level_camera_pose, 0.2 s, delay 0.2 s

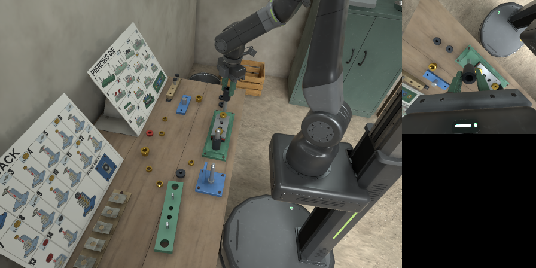R 142 625 883, 1 100 0, 58 0 -81, 31. Base. Camera 775, 4 70 71, 100 -6 0
R536656471501600500558500419031 B500500500

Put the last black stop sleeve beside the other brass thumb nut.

R536657471501600500558500419022
